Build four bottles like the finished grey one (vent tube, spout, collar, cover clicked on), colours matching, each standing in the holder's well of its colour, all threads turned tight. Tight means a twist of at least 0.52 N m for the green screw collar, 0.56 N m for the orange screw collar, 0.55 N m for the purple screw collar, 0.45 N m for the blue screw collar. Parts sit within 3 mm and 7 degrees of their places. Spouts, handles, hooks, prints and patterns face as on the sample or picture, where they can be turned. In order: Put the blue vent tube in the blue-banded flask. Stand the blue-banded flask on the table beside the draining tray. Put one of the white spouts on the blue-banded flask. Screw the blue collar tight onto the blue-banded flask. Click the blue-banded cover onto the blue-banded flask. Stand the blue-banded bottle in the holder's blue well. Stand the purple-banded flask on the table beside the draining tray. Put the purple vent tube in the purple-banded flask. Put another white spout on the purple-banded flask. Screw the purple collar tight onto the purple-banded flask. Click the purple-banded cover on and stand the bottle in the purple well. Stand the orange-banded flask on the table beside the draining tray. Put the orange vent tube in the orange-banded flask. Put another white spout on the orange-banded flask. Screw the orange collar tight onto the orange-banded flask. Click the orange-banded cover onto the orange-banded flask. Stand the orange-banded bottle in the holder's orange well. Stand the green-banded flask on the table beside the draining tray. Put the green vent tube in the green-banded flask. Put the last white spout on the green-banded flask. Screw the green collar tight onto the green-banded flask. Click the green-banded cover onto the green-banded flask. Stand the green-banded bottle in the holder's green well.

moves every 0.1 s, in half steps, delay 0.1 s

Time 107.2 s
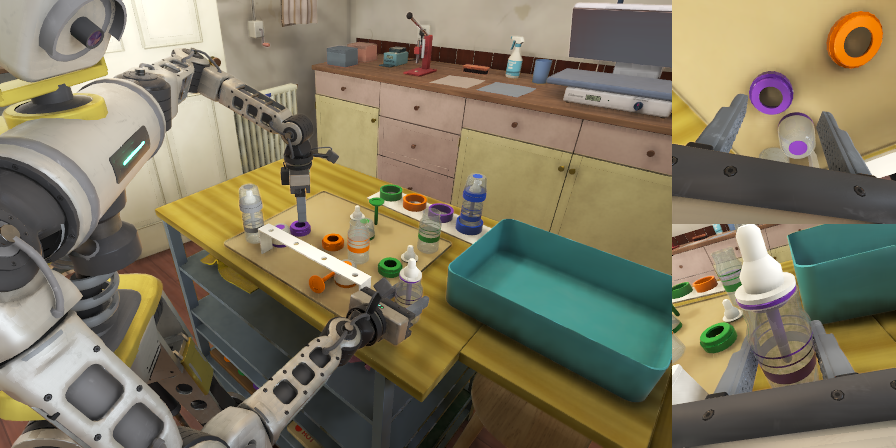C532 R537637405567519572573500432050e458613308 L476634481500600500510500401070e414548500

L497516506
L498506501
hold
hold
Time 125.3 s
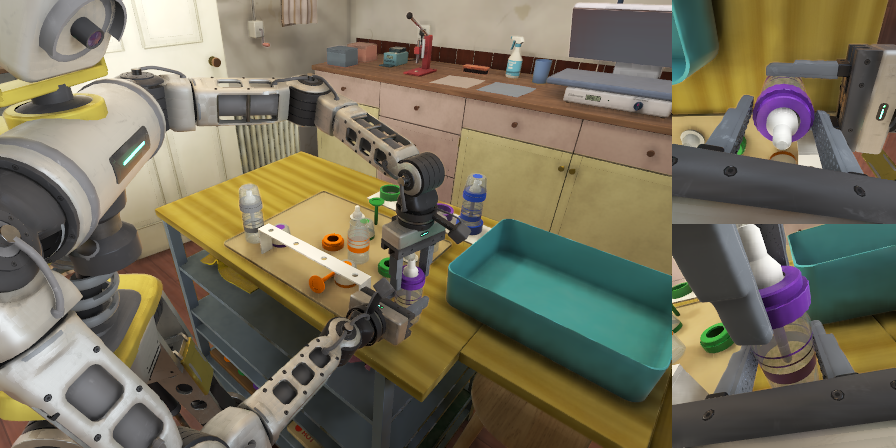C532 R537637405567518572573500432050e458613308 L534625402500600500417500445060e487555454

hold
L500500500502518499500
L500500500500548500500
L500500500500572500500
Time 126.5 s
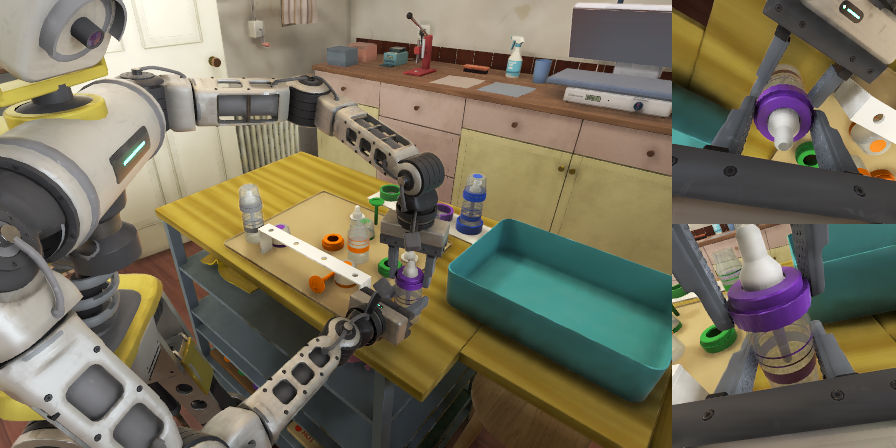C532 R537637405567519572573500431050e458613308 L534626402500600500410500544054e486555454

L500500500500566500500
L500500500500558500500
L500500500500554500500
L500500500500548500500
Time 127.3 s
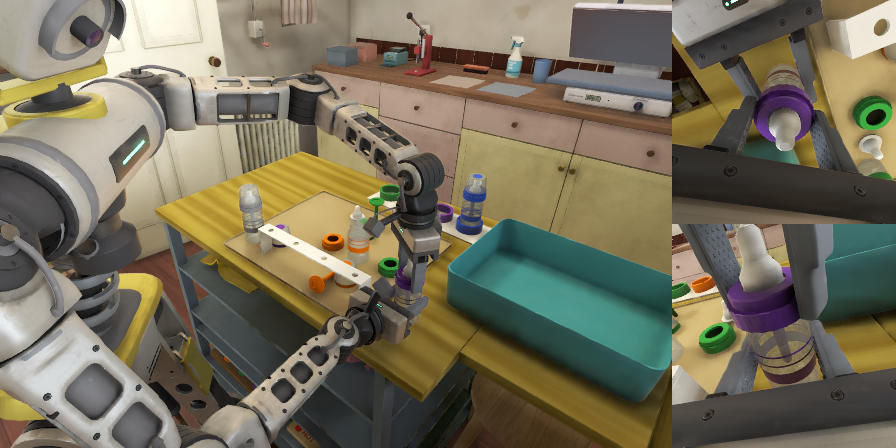C532 R537637405568519570572500430050e458613309 L534626402500600500481500598055e487554454

L500500500500530500500
hold
L500500500500512500500
hold
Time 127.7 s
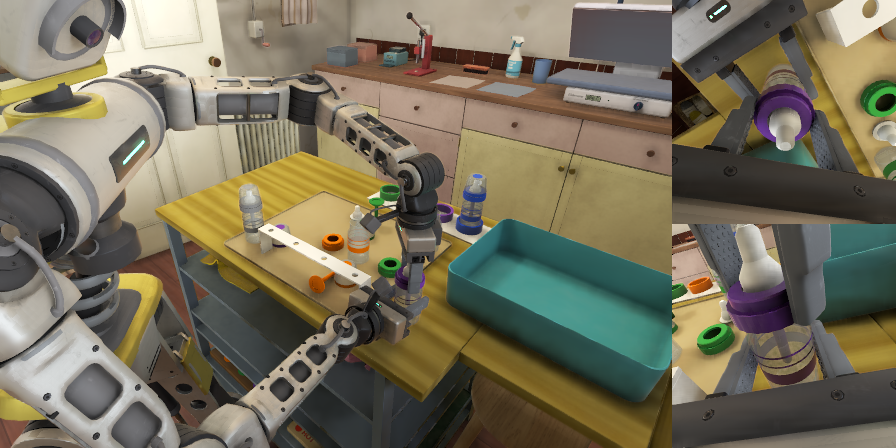C532 R537637405569519569571500429051e457614309 L534626402500600500496500600054e487554454

hold
L501500502500508500514
hold
hold
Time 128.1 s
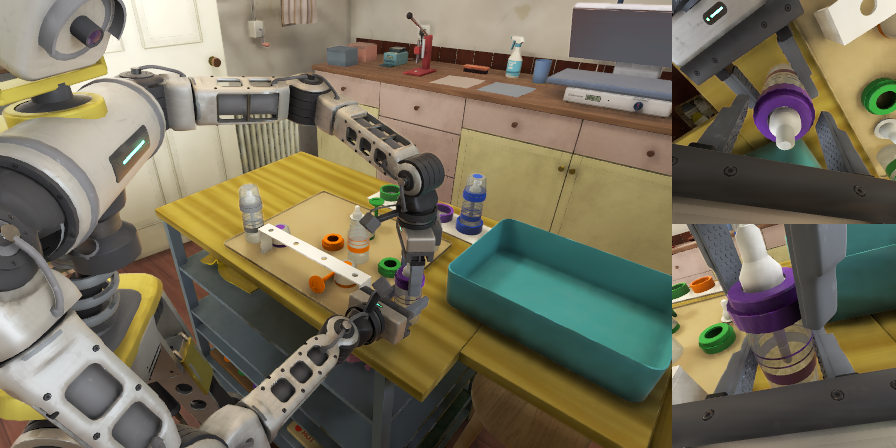C532 R537637405568519571572500431050e458613309 L534626402500600500498500600068e487554454

hold
L500490500
L500474500
L500452500
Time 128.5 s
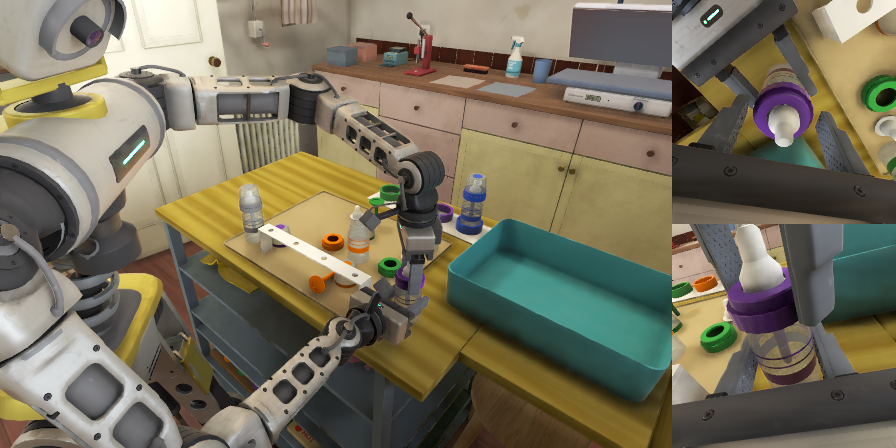C532 R537637405567519572573500432050e458613308 L534625402500600500500500600068e487553454

L499436498
L491442508501498502500
L474464527501496506500
L454486548500492512500
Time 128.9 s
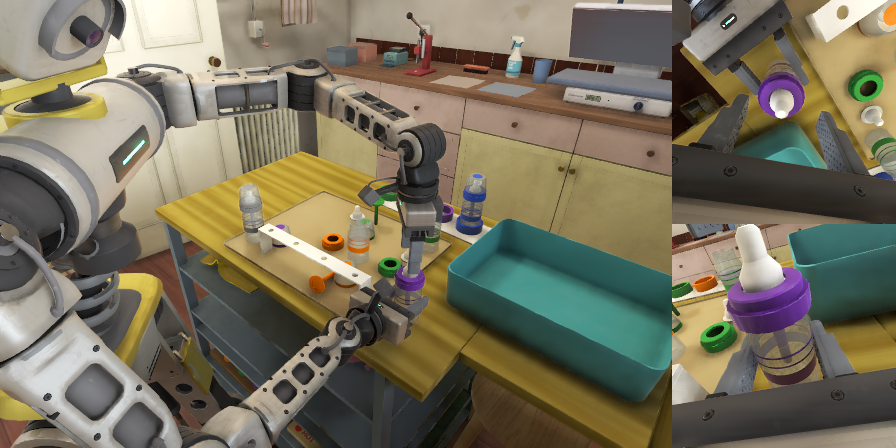C532 R537637405567519572573500432050e458613308 L532613403499600500499500600068e486548456

L434500566498488517500
L423510574499486522500
L419514576498484524500e453502566
L419516576496484525500
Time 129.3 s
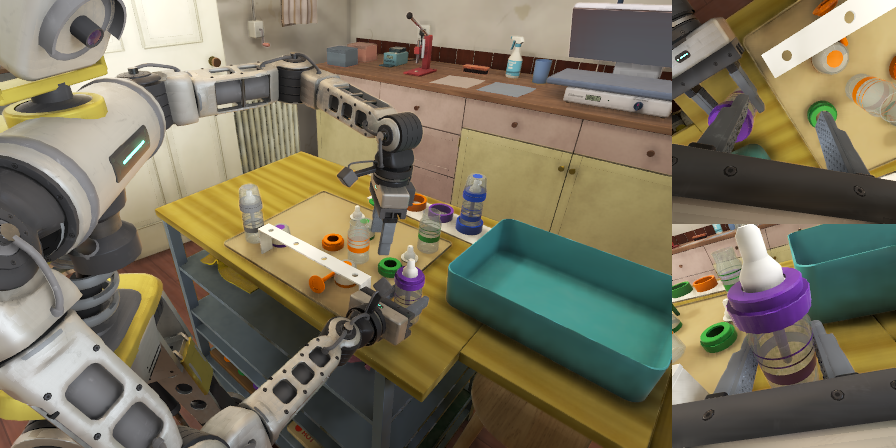C532 R537637405567519572573500432050e459613308 L520612416489599499491500600068e479548469

L419516576497482527500
L418516577495482528500
L419516576494480529500
L419516576493480527500
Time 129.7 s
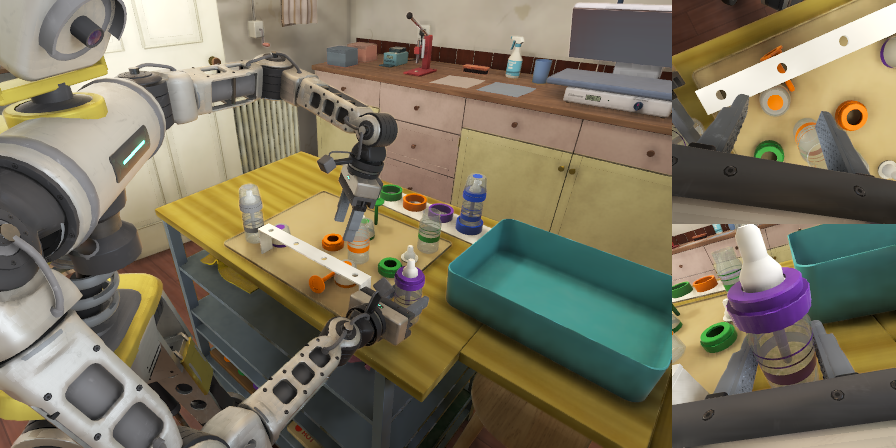C532 R537637405567519572573500432050e459613308 L503616432471595493478500598068e466549483

L420516574493482527500
L422516573492482526500
L424518572491484524500
L423520574492484523500
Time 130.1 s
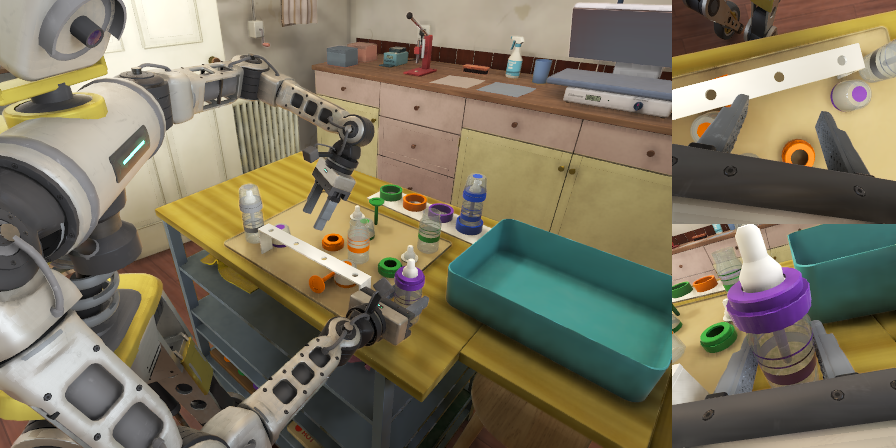C532 R537637405567519572573500432050e458613308 L484620450453586481463500593068e451551493

L425524573493486520500
L431528568493488516500
L440532560494492510500
L457534546497496506500
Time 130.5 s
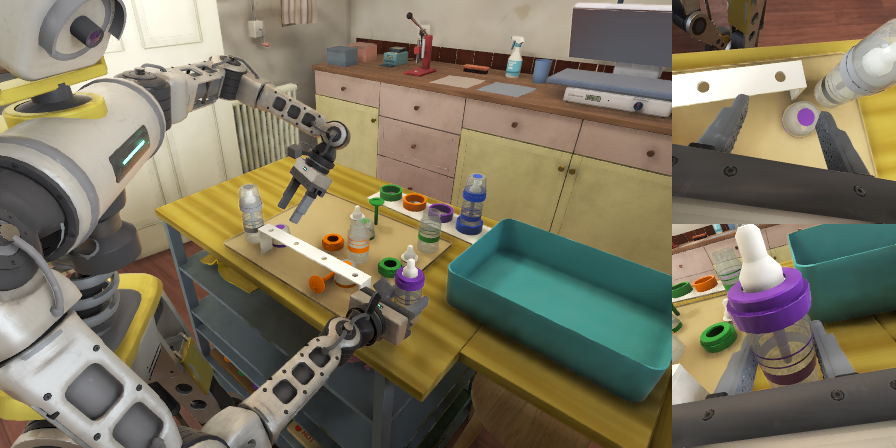C532 R537637405567519572573500432050e458613308 L468625465444578471454500589068e436552498

L476530526
L490522510
L496510505
hold
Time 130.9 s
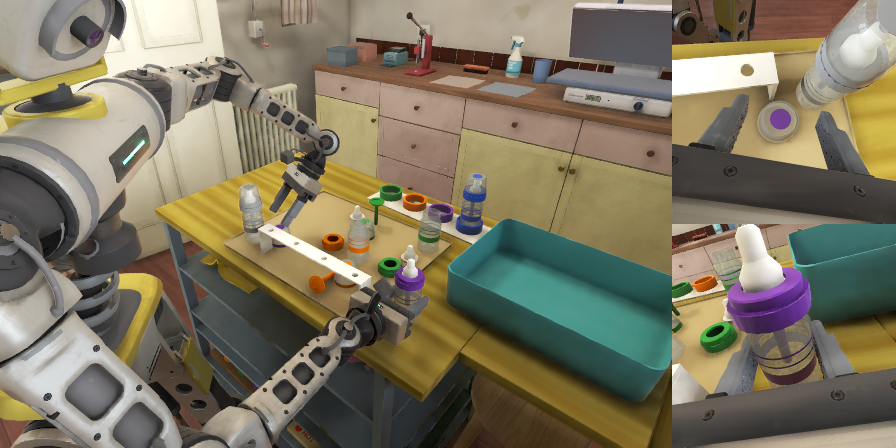C532 R537637405567519572573500432050e458613308 L463631470443576470453500588068e432553499

hold
L502500499
hold
hold
L502500499
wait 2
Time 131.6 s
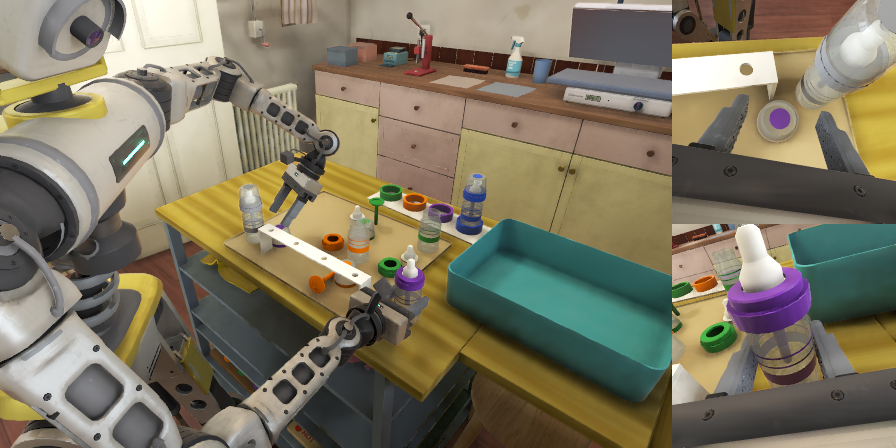C532 R537637405567519572573500432050e458613308 L463631470443577470453500588068e432553499

hold
L500520500
L500542500
L500558500e530512492
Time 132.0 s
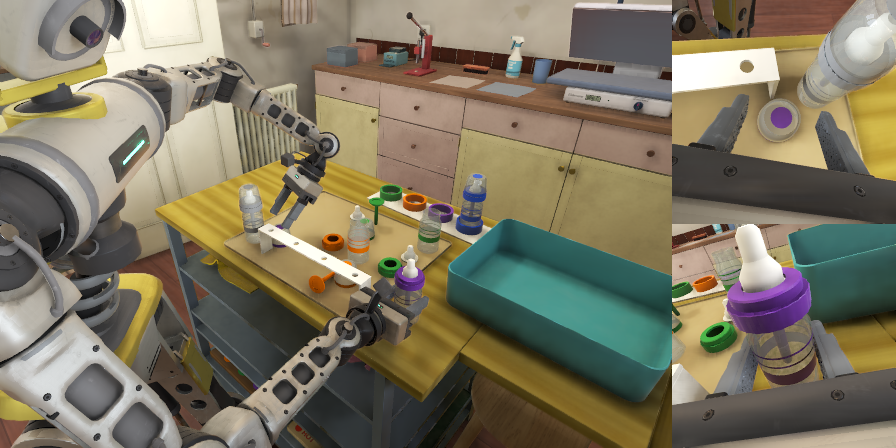C532 R537637405567519572573500432050e458613308 L463634470443577470453500588068e433554499

L501562502
L501552502
L498536501
L500516500
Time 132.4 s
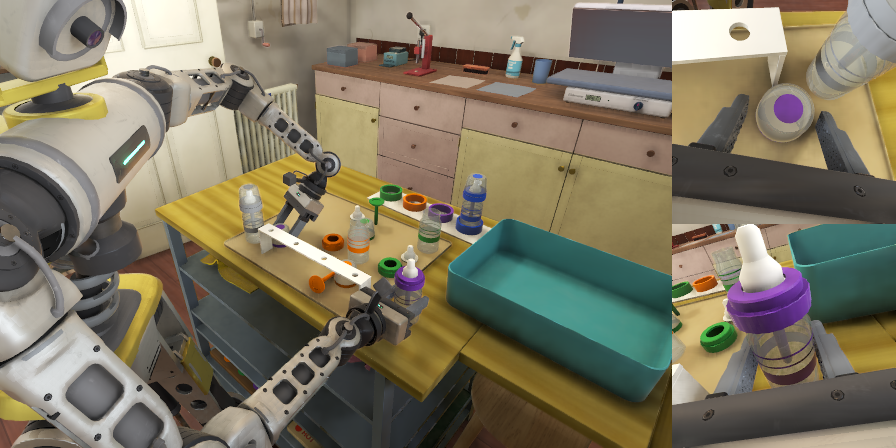C532 R537637405567519572573500432050e459613308 L463645470443576470453500588068e439557497

hold
L500500500
L500500500502500499483
hold
L500500500500500500500
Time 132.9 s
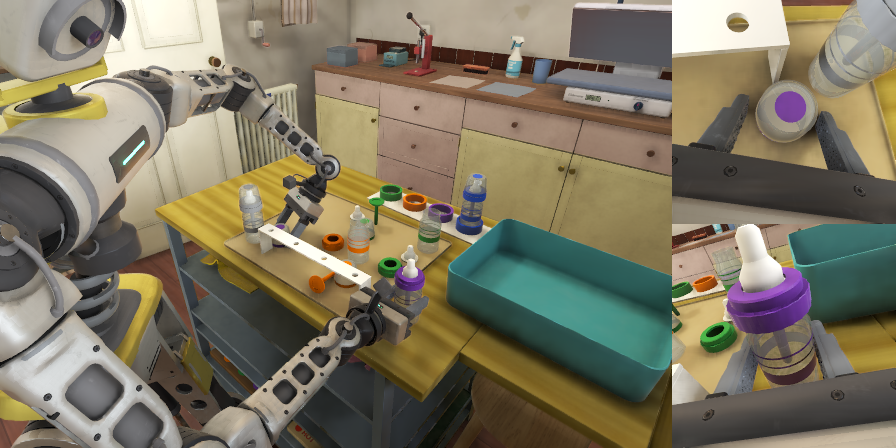C532 R537637405567519572573500432050e459613308 L463646470443577470453500588063e440558496

hold
hold
L500500500500500500497
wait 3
L504486502
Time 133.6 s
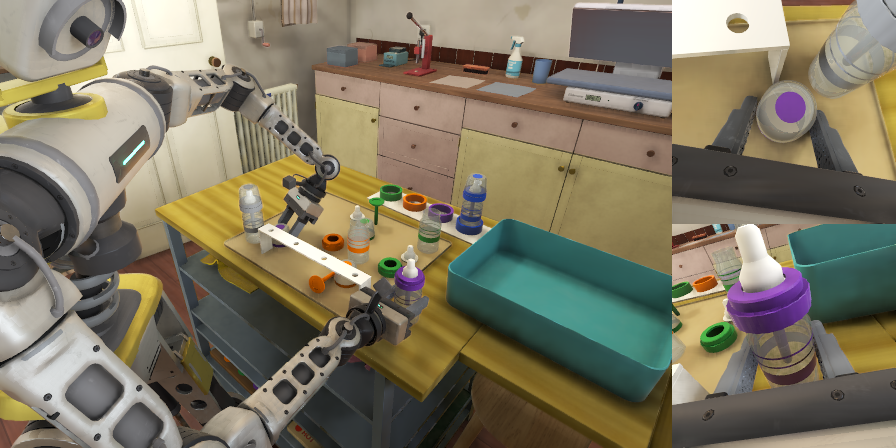C532 R537637405567519572573500432050e459613308 L463646470443577470453500588053e440558496

L506472506
L515454510500496500500
L525442507500494500500
L541438483500486500500
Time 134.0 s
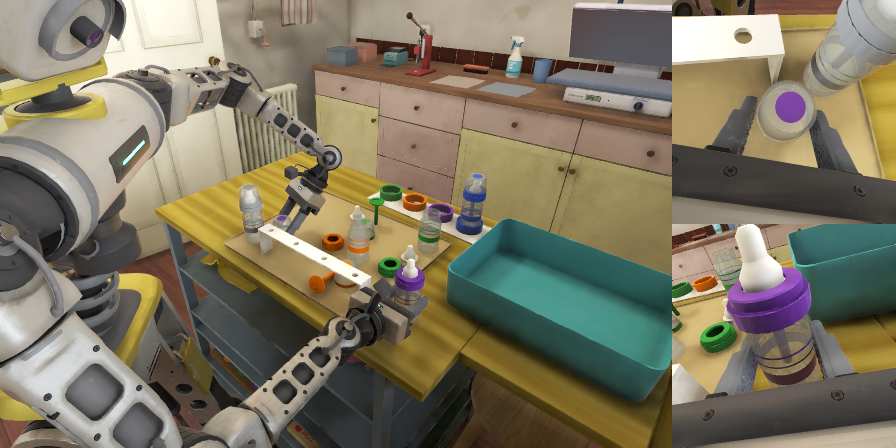C532 R537637405567519572573500432050e459613308 L465639472444577469451500587053e438556497

L557440455498476501500
L567448436498470501500
L571458427500466500500
L571466422500464500500
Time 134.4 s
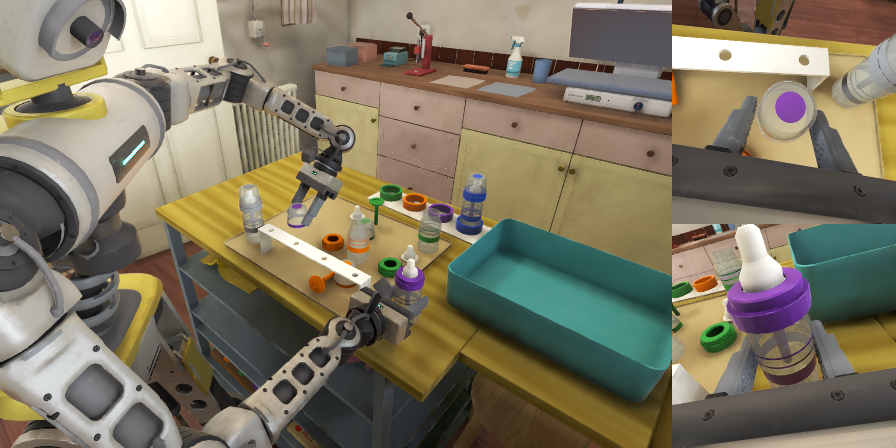C532 R537637405567519572573500432050e459613308 L477627462451577459437500577053e440554497

L571468422500462500500
L570472425500462500500e534494487
L566474427500462500500e530494487
L565476428500462500500e530492487
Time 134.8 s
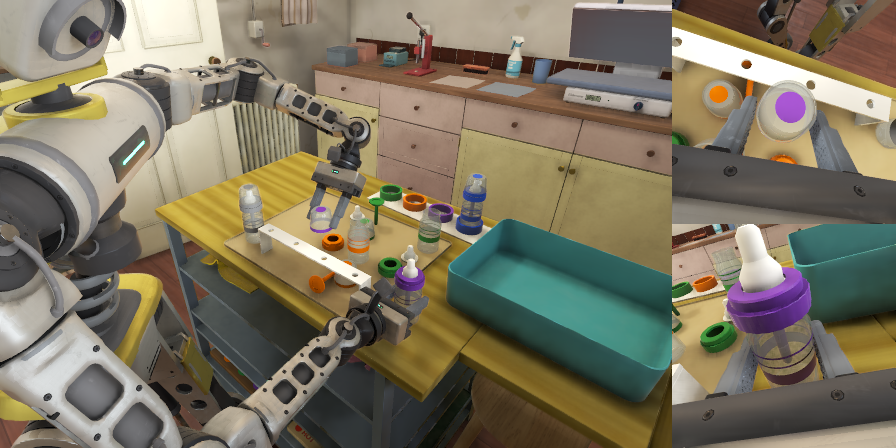C532 R537637405567519572573500432050e459613308 L492620445463577448418500557053e447553494

L564478431500462500500
L566476430500462500500
L567476429499462498500
L569476428499462498500
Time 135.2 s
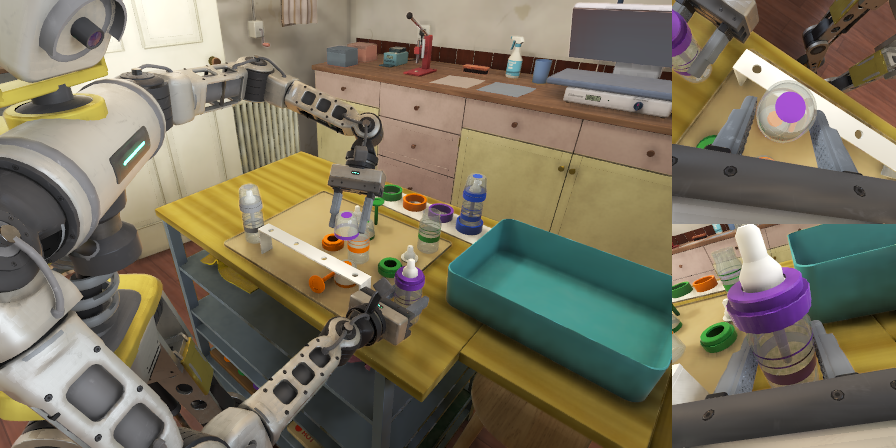C532 R537637405567519572573500432050e459613308 L506615430479577440405500532053e454552491

L571476427500462500500
L573476423500462500500
L573478423500464500500
L567482429500470500500
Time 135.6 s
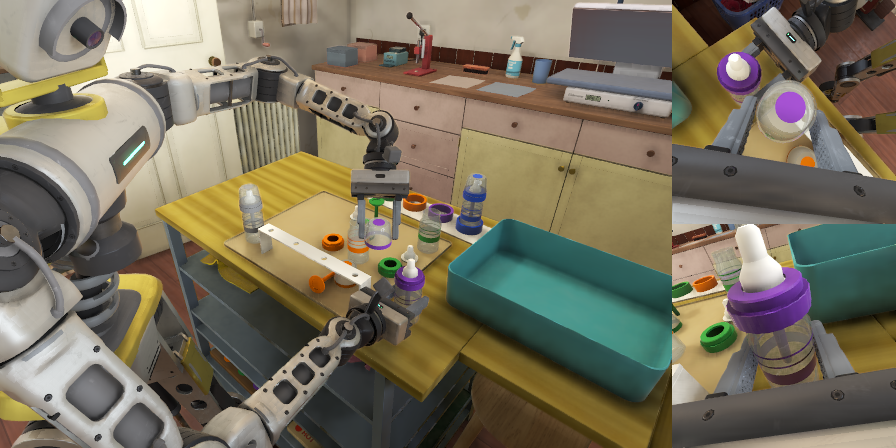C532 R537637405567519572573500432050e459613308 L522610414497577436400500505053e462551486

L559488438499476498500e546490460
L544498456499484498500e533490469
L526506473500490500500e522494478
L512508489e510502490
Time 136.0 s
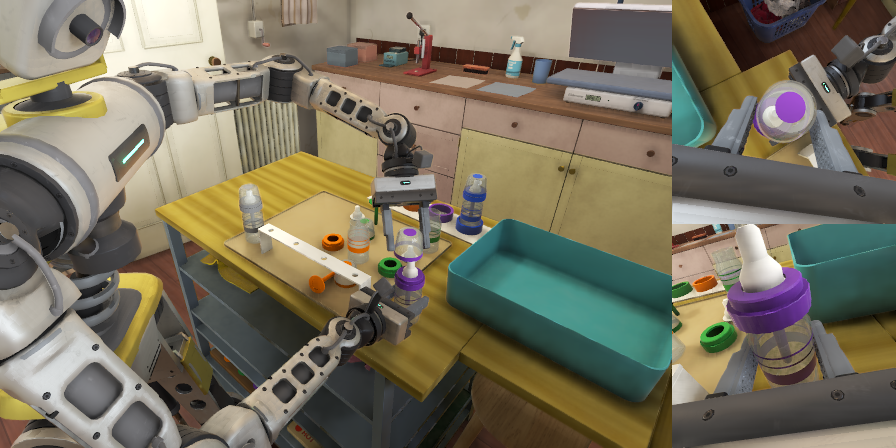C532 R537637405567519572573500432050e458613309 L533608402507577436401500489053e471549478

Le500502500
Re499500503
hold
L500498500
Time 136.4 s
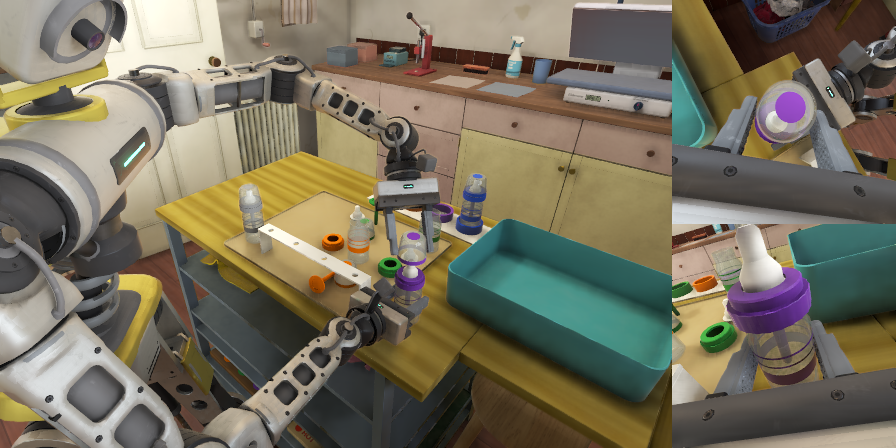C532 R537637405567519572573500432050e459613308 L534609401507577437401500488053e473549477

hold
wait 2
L498500501
hold
hold
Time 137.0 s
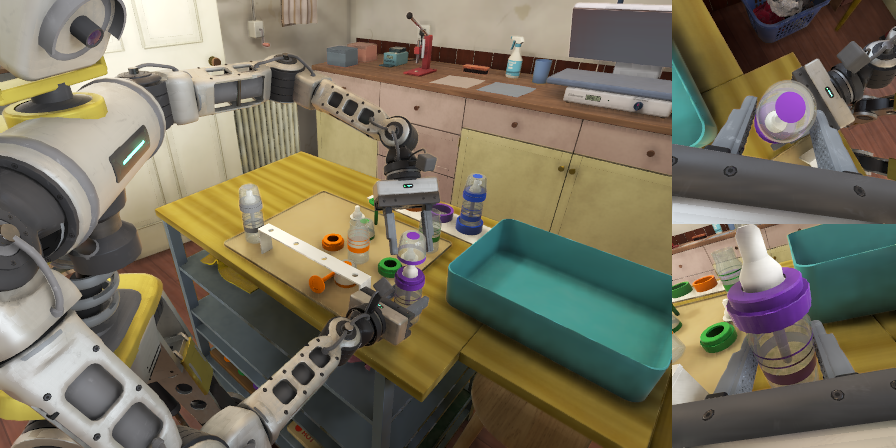C532 R537637405567519572573500432050e458613308 L534609401507577436401500488053e473549477

hold
L501510502
L501522502
L501534502
L503538501
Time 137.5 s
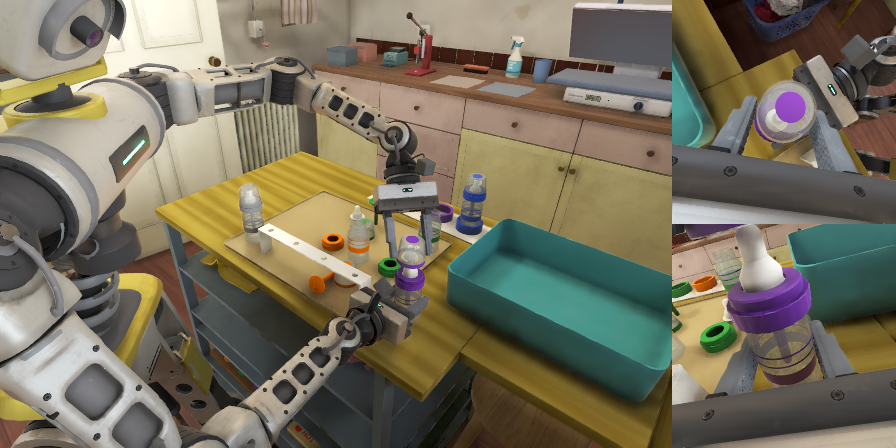C532 R537637405567519572573500432050e458613308 L533612401507577436401500488053e473550477

L500532500
L500522500
hold
hold
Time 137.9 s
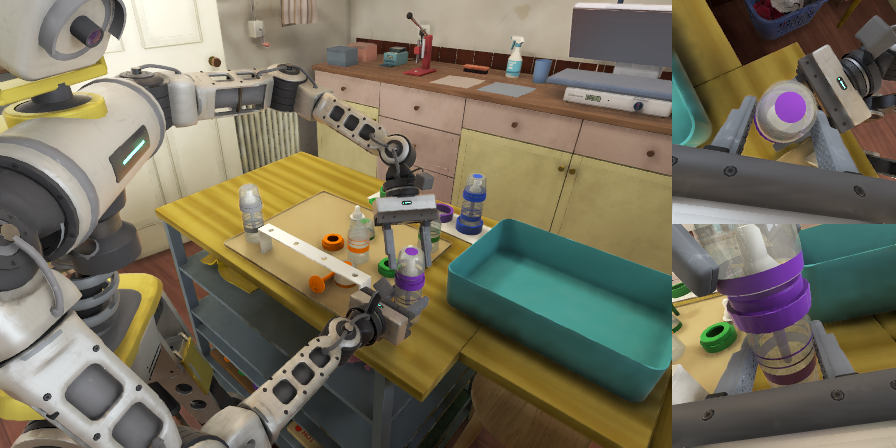C532 R537637405567519572573500432050e458613308 L534618401507577436401500488054e473553476

L500500500500500500505
L500500500
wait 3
L503500501
L503502501499500498490
L502508499
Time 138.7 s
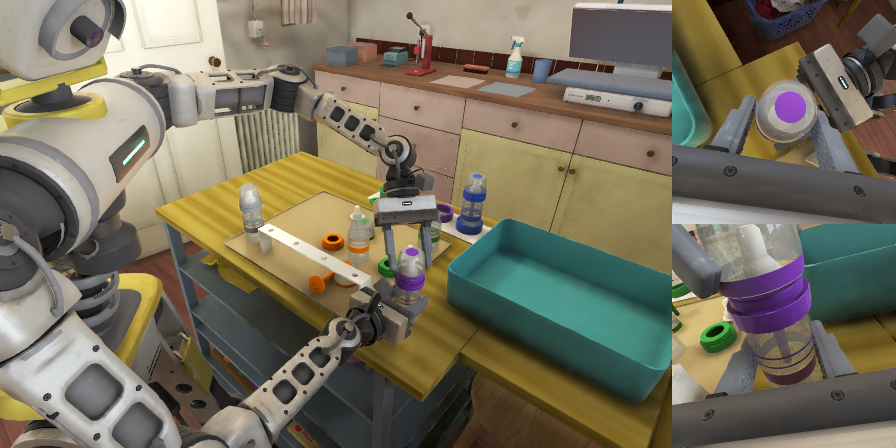C532 R537637405567519572573500432050e458613308 L534618401507577437401500488055e473554476

L500514500
L501516497
L501516497
L501514497
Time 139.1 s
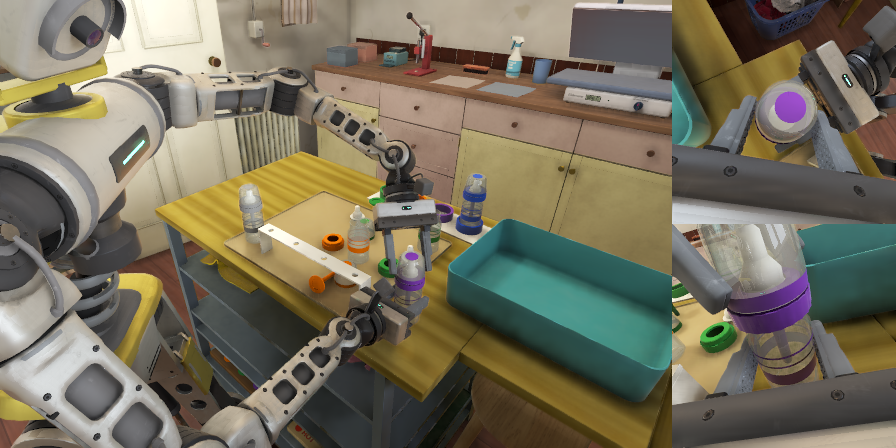C532 R537637405567519572573500432050e458613308 L534620401508576436401500488055e473555475

L500522496
L501526495
L501532495
R499502503
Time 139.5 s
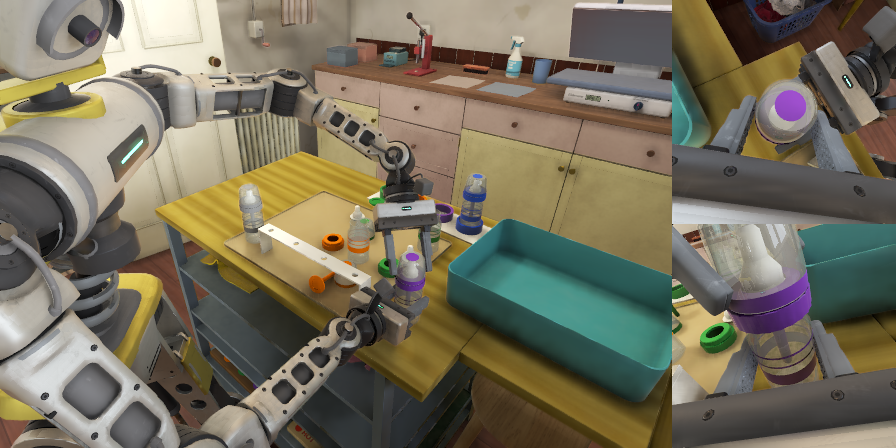C532 R537637405567519572573501431050e458613309 L534620401508576435401501488055e473556475

hold
L500526496
hold
hold
L500514500
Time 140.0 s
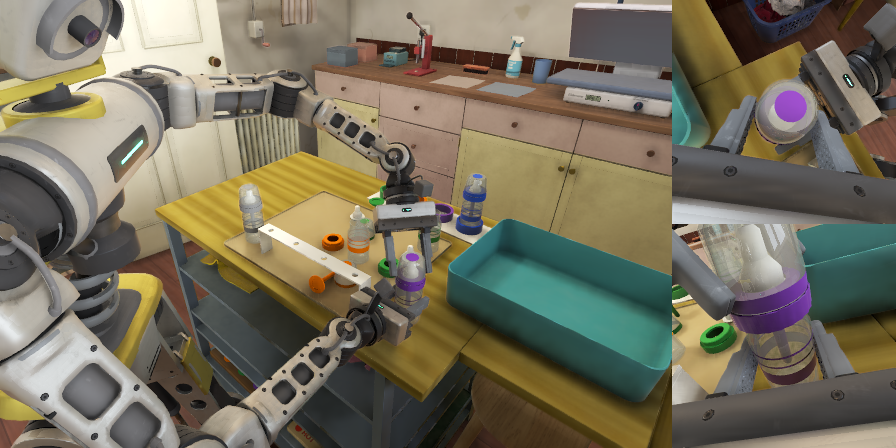C532 R537636405567519572573501431050e458613309 L534621401508576435401501489054e473556475

L499502503
L500498504
L499494503
hold
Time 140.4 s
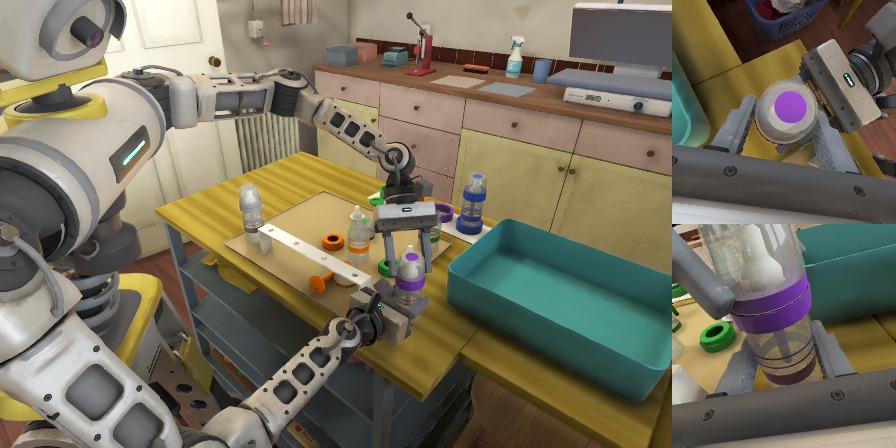C532 R537637405567519571573500431050e459613308 L534621401508576436401501489055e473556475

L501494502
L500494500501500502500
hold
hold
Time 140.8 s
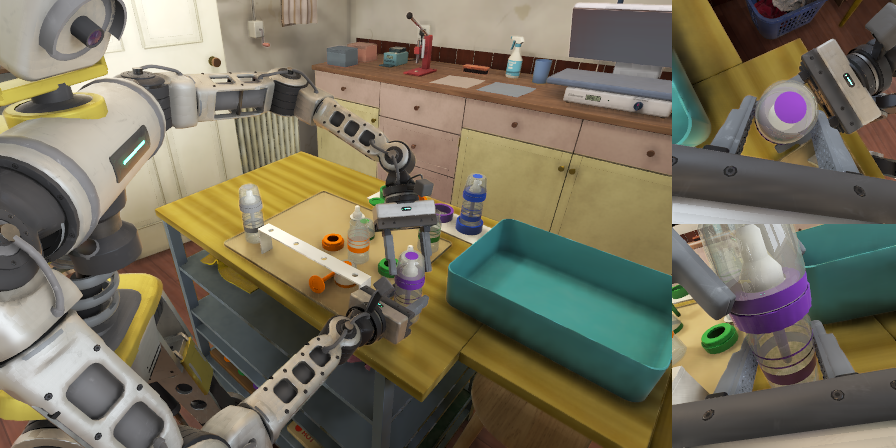C532 R537636406567519572573501432050e459613308 L534621401508577437401500488054e473555475

R500500500500500500500 L500496500500500500500
hold
hold
hold
R500500500
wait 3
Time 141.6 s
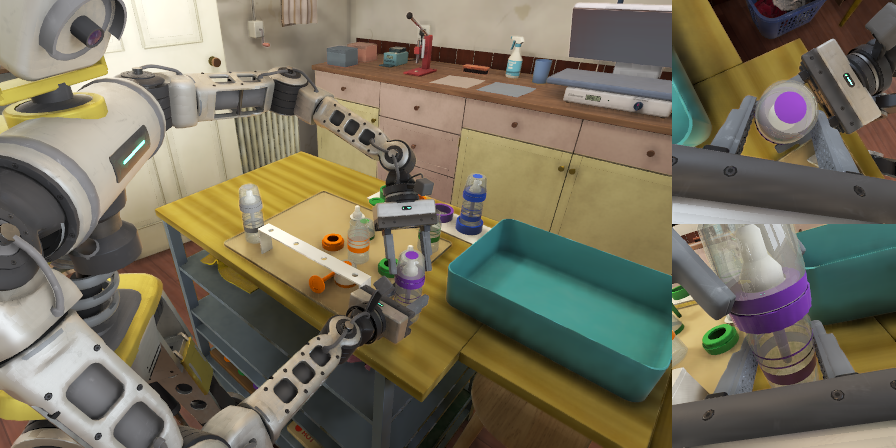C532 R537636406567519572573501432050e459613308 L534620401508577437401500488054e473555475

R500500500500500500522
hold
hold
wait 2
R492500491499500498500 L500488500500498500500
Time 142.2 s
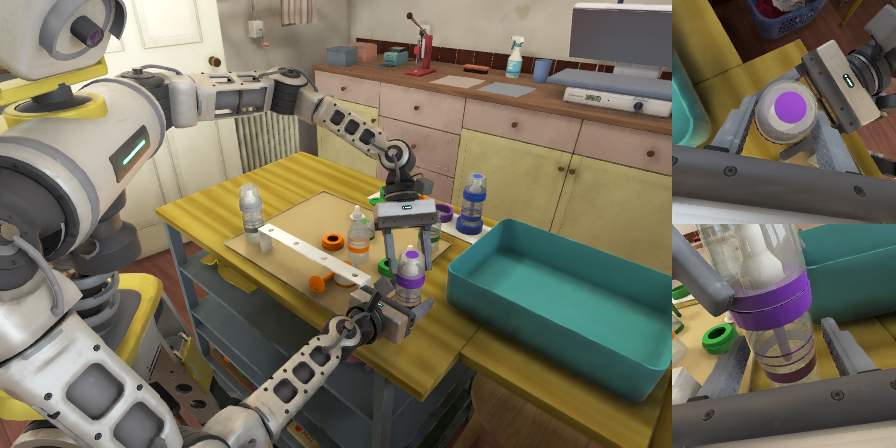C532 R537636406567519572573501432072e459613308 L534620401508577437401501488054e473555475

R480502477 L501468502500494500500
R466500462 L504442507500486500500
R456494452 L508420514500474500500
R458494455 L515412526500466500500
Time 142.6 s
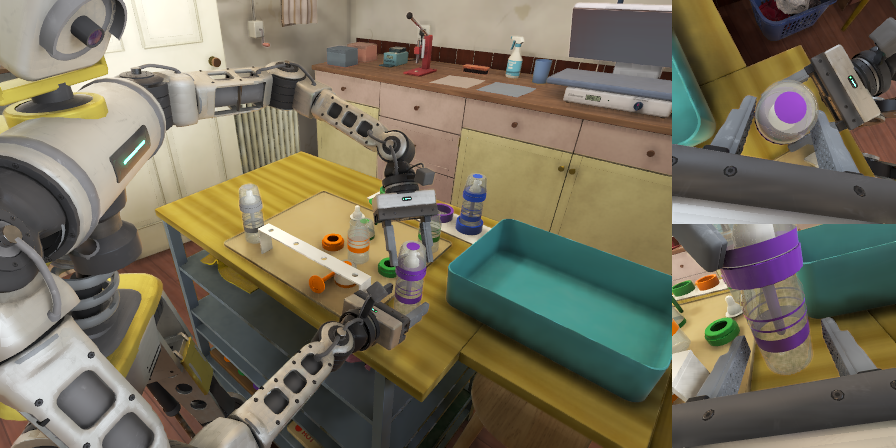C532 R534636402567519572573500432072e456614303 L534616402510577437401500485054e472551477

R469496467 L521420541500462500500
R483496482 L526436554498462501500
R494498494 L530450564498462501500
L530462568500460500500e472470519
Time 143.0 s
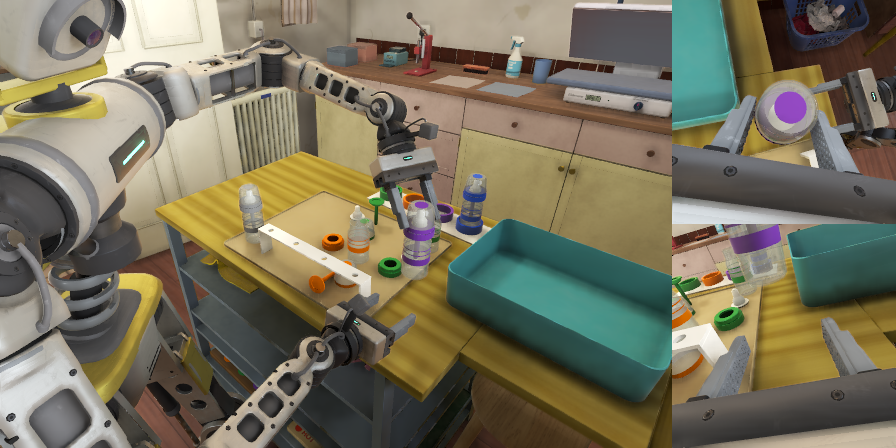C532 R526635394567519572573500432072e451613294 L539597410528577442410500457054e466542483

L531472570502460499500
L531480570500462500500
L531488570500462500500
L531492570500460500500
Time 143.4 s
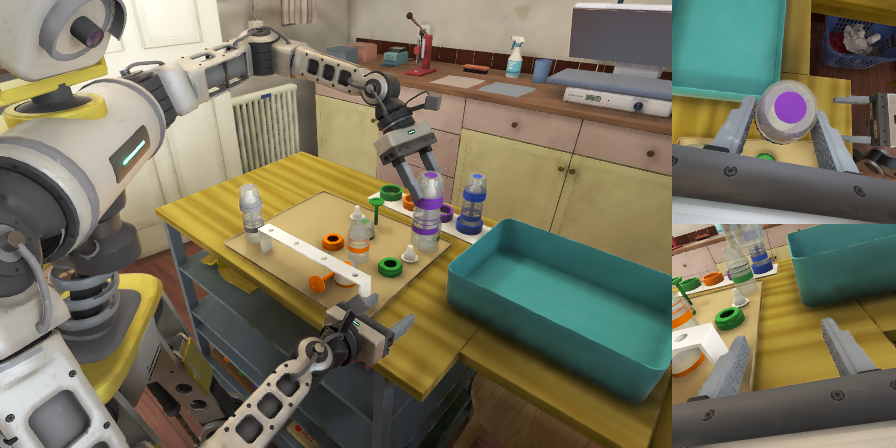C532 R526635394567519572573500432072e451613294 L545590425543577452426500433054e460537487

L528496569500460500500
L528498569502460499500
L528500569502460499500
L528500569500460500500e497486499
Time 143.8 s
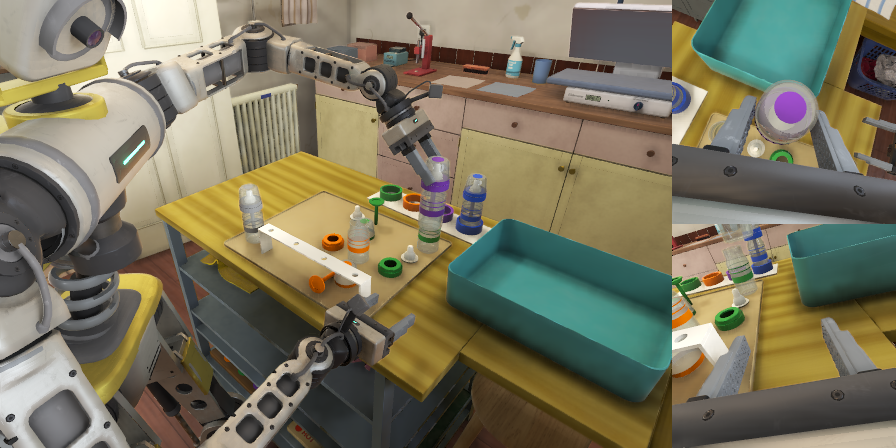C532 R526635394567519572573500432072e451613294 L551589440555577467448500414054e457535489

L526500568500462500500
L526500568500462500500
L527502570500460500500
L528500572500460500500
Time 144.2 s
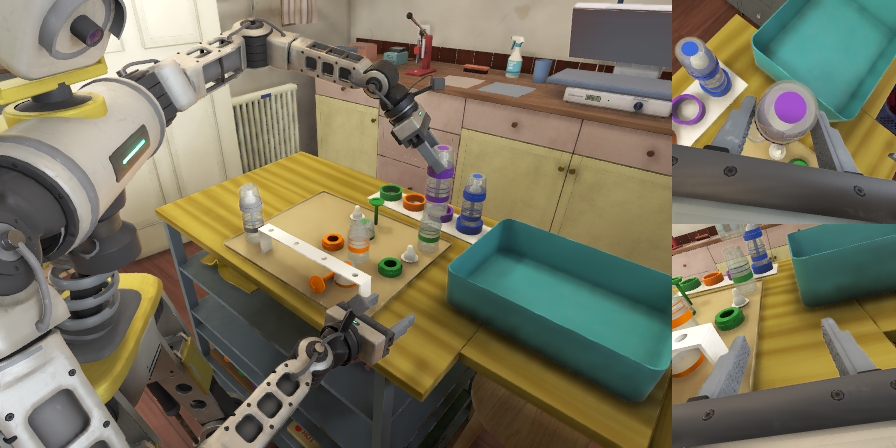C532 R526635394567519572573500432072e451613294 L557589455562577484475500403054e457533488

L525502571500460500500
L525506571502460499500
L527508575502462499500e519494485
L527512575500462500500e524498482
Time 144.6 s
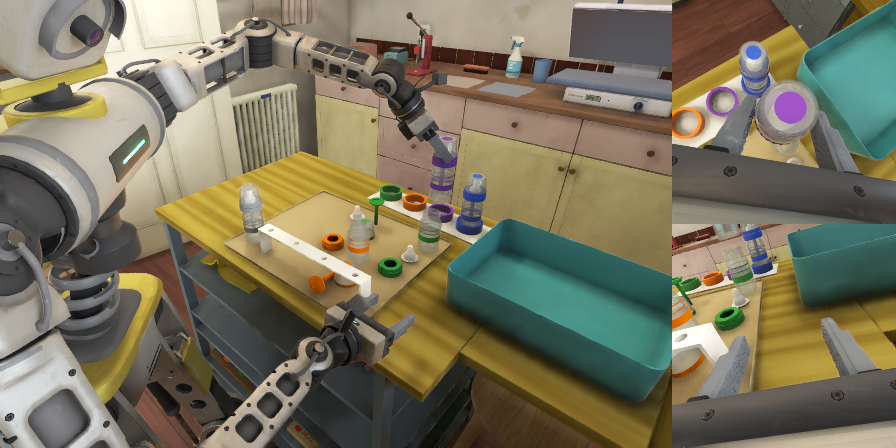C532 R526635394567519572573500432072e451613294 L563590470564577503504500400054e459533487

L526516577500460500500e527514482
L525530576500460500500e533530481
L525542576500462500500
L521556564500464500500
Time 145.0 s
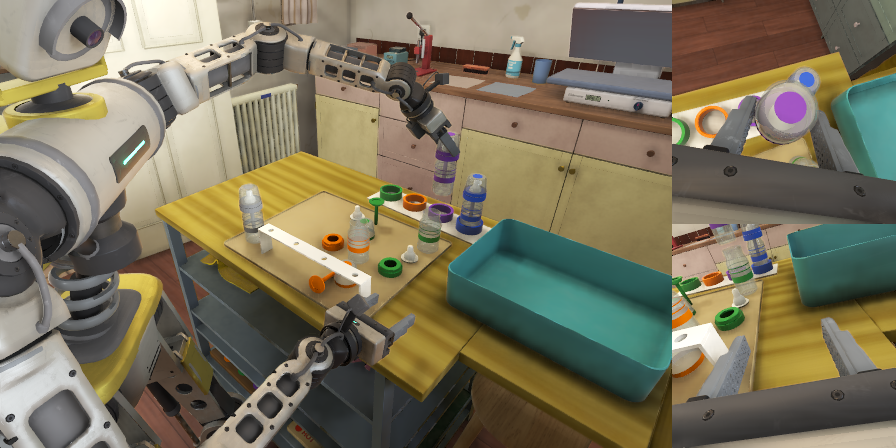C532 R526635394567519572573500432072e451613294 L568594487561577521533500406054e465535483

L515568549502466499500
L508564530502474499500
L504548514500484500500
L500526504500490500500
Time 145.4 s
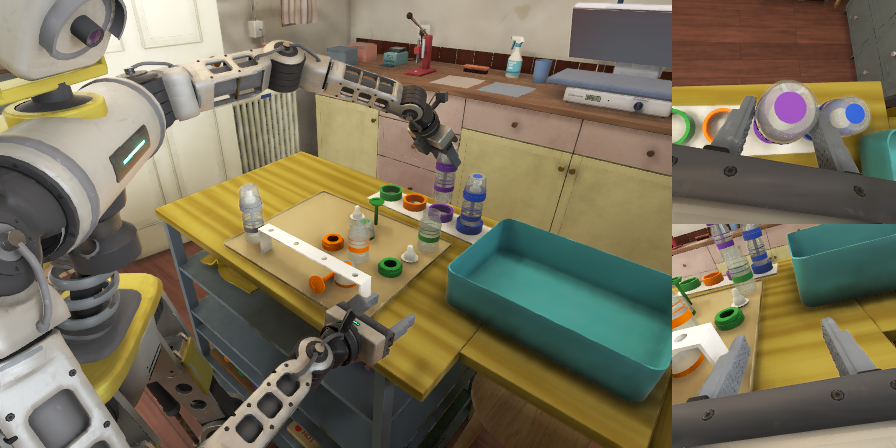C532 R526635394567519572573500432072e451613294 L572607498554577535555500416054e473543476

L500510500
hold
hold
L499502498
L499512498
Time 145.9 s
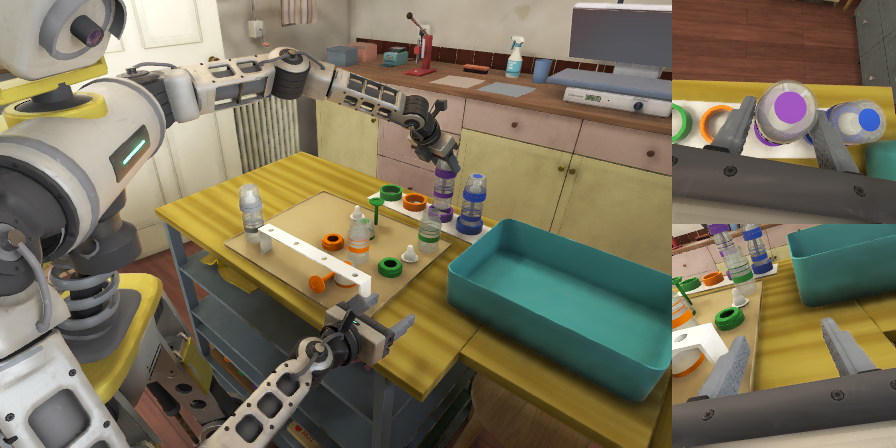C532 R526635394567519572573500432072e451613294 L572611498552577538558500419054e475546474

L499524498
L502528499
L500528500
L500526500
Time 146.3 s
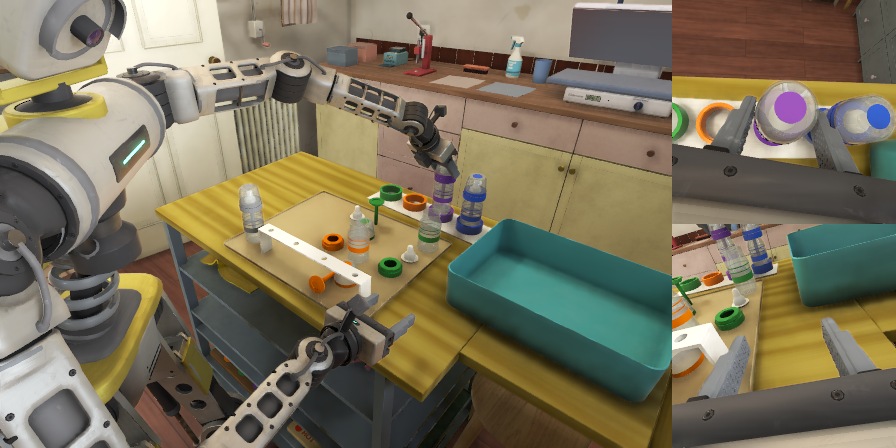C532 R526635394567519572573500432072e451613294 L572615498552577537558500419054e475548473

L498522501
L500512500
hold
hold
